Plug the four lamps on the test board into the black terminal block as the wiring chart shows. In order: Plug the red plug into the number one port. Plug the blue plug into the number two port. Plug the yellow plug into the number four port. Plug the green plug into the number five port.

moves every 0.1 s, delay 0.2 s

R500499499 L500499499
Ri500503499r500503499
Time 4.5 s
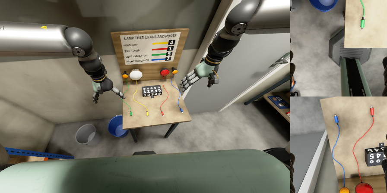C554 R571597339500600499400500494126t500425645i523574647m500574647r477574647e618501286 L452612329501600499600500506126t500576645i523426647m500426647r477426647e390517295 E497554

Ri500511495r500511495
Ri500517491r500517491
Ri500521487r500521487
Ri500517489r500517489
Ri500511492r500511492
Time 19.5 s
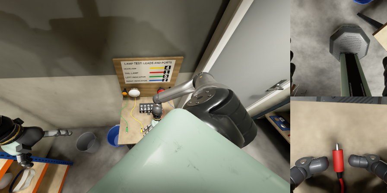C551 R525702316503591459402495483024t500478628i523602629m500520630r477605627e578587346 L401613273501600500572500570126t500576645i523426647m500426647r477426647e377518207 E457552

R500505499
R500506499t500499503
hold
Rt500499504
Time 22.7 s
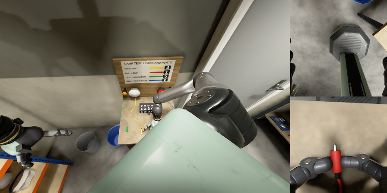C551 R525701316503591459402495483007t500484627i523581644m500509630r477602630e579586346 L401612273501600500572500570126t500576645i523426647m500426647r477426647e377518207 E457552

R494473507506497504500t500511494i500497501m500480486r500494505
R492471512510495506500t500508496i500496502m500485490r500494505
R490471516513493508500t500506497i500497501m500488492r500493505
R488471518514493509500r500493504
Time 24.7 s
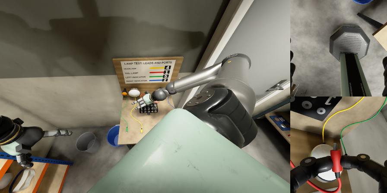C551 R493660367442574535436486425007t500484628i523577645m500509630r477577646e598561341 L402612273501600500572500570126t500576645i523426647m500426647r477426647e377518206 E457552

R500522508515493510500e491527501
R501524506514493510500e488530501
R501524506514493509500
R501524503511495507500t500514491i500499500m500478483
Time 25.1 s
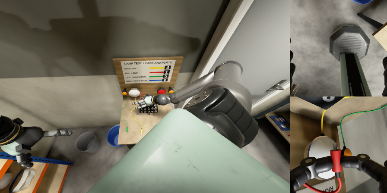C551 R492668372428555542446494416007t500484628i523578645m500509630r477577645e595571342 L401612273501600500572500570126t500576645i523426647m500426647r477426647e377518206 E457552

R501521501507497505500t500516491m500476482
R500516499504498502500t500513494i500498501m500480487r500498501
R500510498t500509496i500497501m500485491r500497502
R500505499t500508496i500499501m500486492r500498501
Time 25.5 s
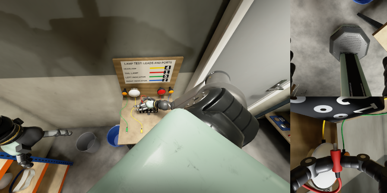C551 R492677374422545544451500413007t500484628i523577645m500509630r477577645e590582340 L401612272501600500572500570126t500576645i523426647m500426647r477426647e377518206 E457552

Rr500500501
Ri500502499r500501499
hold
hold
hold
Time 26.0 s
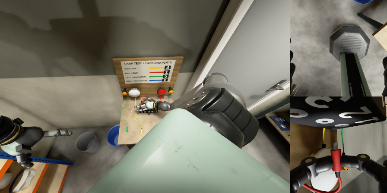C551 R492679374422545544451500413007t500484628i523576646m500509631r477576646e590584340 L402612273501600500572500570126t500576645i523426647m500426647r477426647e377518206 E457552

R499502496501500503500
R498506494502500506500
R498509493503500507500
R499510494503500507500
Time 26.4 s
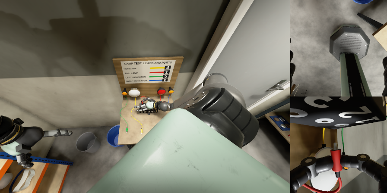C551 R491679373421542544451499413007t500484628i523577645m500509631r477576645e589587339 L402612273501600500572500570126t500576645i523426647m500426647r477426647e377518206 E457552

R499508495502500505500
R500506497
R500504499
R500503499
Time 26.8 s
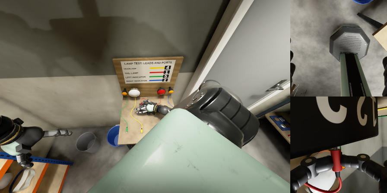C551 R491683372417534545451498413007t500484628i523577645m500509631r477576645e586594336 L402612273501600500572500570126t500576645i523426647m500426647r477426647e377518206 E457552

R500502498
Rt500511494i500501500m500483489r500501500
Rt500512493m500480487
Rt500514492m500478485r500501500
